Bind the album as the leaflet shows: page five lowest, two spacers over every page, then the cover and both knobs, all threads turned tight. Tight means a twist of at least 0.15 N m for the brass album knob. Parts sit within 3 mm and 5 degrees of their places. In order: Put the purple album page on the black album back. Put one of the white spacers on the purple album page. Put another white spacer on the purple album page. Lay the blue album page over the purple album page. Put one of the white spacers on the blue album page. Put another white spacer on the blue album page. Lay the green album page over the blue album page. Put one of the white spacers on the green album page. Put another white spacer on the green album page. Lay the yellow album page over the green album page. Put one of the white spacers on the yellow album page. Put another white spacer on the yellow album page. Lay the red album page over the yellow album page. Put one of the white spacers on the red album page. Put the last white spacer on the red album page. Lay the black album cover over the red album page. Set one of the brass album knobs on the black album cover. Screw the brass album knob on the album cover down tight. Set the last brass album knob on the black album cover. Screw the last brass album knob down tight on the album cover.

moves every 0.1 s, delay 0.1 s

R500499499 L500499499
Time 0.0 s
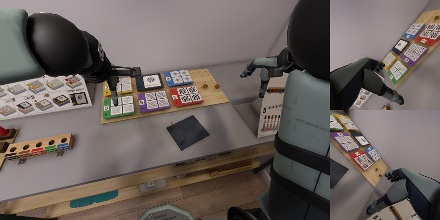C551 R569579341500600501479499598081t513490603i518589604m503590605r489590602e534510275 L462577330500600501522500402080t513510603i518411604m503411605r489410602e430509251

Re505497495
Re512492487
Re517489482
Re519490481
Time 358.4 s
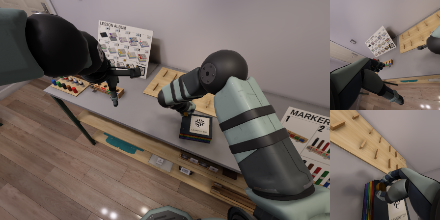C551 R524647363499600500591501541019t513524604i520555605m505555604r492536547e526551311 L462577329500600500522500402080t513510603i518411604m503411605r489410602e430509250

R500499499499541499500t502510497
R500499498499535500500m500496499
R499499498500524500500i498494498
R499499498500510500500
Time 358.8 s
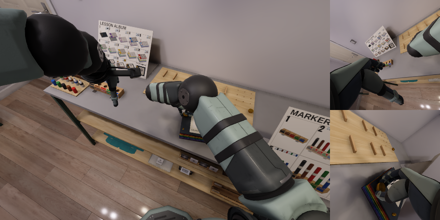C552 R524647362499600500600501498019t513524604i520555605m505555605r492536547e517566310 L462577329500600500522500402080t513510603i518411604m503411605r489410602e430509250

hold
Rt502512497i499492498m500495498
hold
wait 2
R503498498
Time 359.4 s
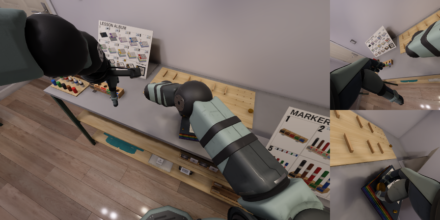C551 R524647362499600499600501497019t513524604i520555605m505555604r492536547e517567310 L462577329500600500522500402080t513510603i518411604m503411605r489410602e430509250

hold
hold
hold
R501499498501497500500t501506498i499496499m500498499
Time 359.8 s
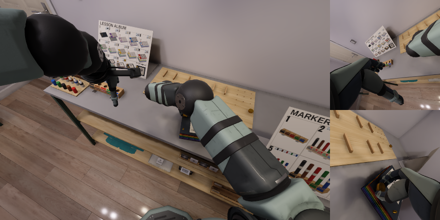C552 R524647362499600499600501497019t513523604i520555605m505555604r492536547e517566310 L462577329500600500522500402080t513510603i518411604m503411605r489410602e430509250

R502499498501491500500t500501500i500500501m500499500
R502498498500480500500t500499500i500501500m500501500
R502499498500468501500e516467499
R502499499500459501500t499500500i500501500m500502500
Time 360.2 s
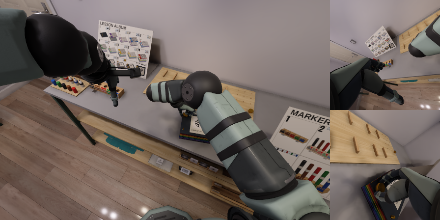C551 R525647362499600500594501535023t514521605i520556605m505556604r492536547e523556311 L462577329500600500522500402080t513510603i518411604m503411605r489410602e430509250

R501499499500454501500i500502500m500502500
R501500499501452501500t499499500i500503500m500503500
R501500499501451501500t500499499m500502500
R501499499500450501500m500501500
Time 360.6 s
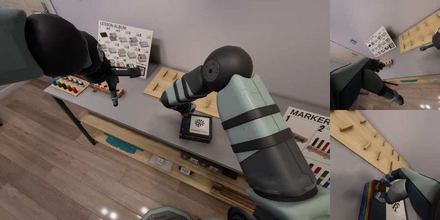C551 R525647363499600499545501589027t513520604i520559605m505559605r492536547e533543309 L462577329500600500522500402080t513510603i518411604m503411605r489410602e430509251

R501499500500450501500t500499500r500498503
R500500500501450501500m500501501r500499504
R500500500501450502500r500499504
R500499501500450502500r500499505
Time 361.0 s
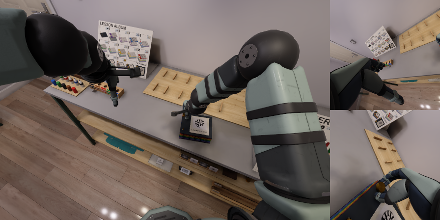C551 R525647363499600499480500598028t513519605i520559605m505560605r492535550e550538309 L462577329500600500522500402080t513510603i518411604m503411605r489410602e430509251

R500498501501450501500r500499504
R499499500501450501500r500499503
R499500500501449501500r500500502
R499499500501449501500
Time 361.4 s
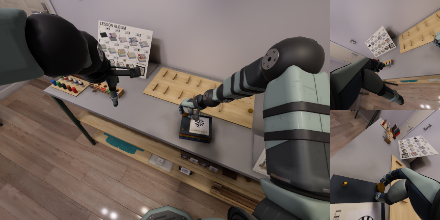C551 R525647363499600500413499549028t513519605i520560605m505560605r492534555e560544312 L462577329500600500522500402080t513510603i518411604m503411605r489410602e429509251

R499499500501453501500
R500499499500471500500
hold
hold
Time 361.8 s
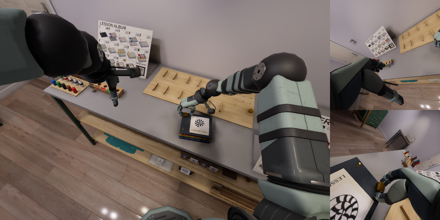C552 R525647363499600500401499515028t513519605i520560605m505560605r492534555e561551314 L462577329500600500522500402080t513510603i518411604m503411605r489410602e429509250

R499499498
hold
hold
R498500500
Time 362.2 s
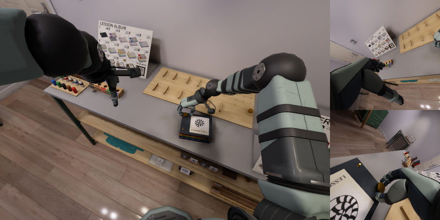C551 R524647364499600500401499515028t513519605i520560605m505560605r492534555e561552315 L462577329500600500522500402080t513510603i518411604m503411605r489410602e429509250

hold
R498500499
hold
hold
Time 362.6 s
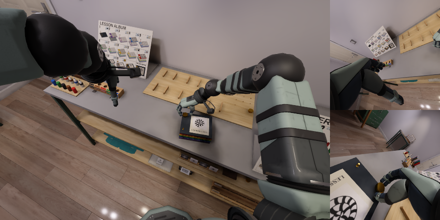C551 R524647364499600500401499516028t513519605i520560605m505560605r492534555e561552315 L462577329500600500522500402080t513510603i518411604m503411605r489410602e429509251

R500499498t499502500i500498500m500498500
Rt499505500i500495500m500495500
R500498498500501500500t500503500i500497500m500497500
R500499498500502500500t500506499i499498499m500498499
R500499498501503500500t501512497i499495499m500496498r500500498
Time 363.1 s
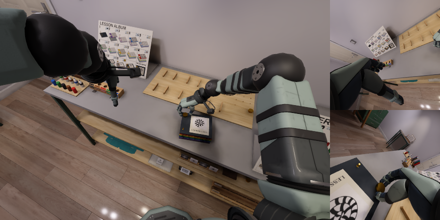C551 R524647363499600499401499517023t512521605i520557606m505556605r492534555e561551314 L462577329500600500522500402080t513510603i518411604m503411605r489410602e429509250

R500499499501508500500t502519494i499492498m500493497
R499498499500525500500i499491497m499493497r500500497
R499498498499542500500t503518494i498489497m499491497e500478491
R499498498499550499500i498489497r500500498
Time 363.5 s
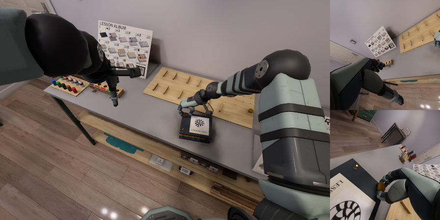C552 R524647363499600500410499543018t511524604i520556605m505554604r492534553e561545312 L462577329500600500522500402080t513510603i518411604m503411605r489410602e429509250

R499499498499552499500m500493498r500500498
R499499498500552499500t504518494r500500498
R499499498500552498500
R499499498499552498500t504516495i499490497m500495498r500500498
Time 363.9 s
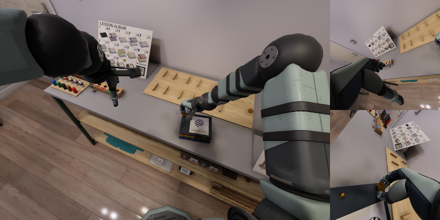C551 R524647363499600499467500594017t511524604i520556605m505553604r492534550e551538309 L462577329500600500522500402080t513510603i518411604m503411605r489410602e429509251

R499499498499552499500t504514496i499491498
R499499498500552499500t504513497m500496499r500501498
R499499499500552499500t504512497i498492498m500497499
R499499499500553499500t504511497i498494498m500498499r500501499
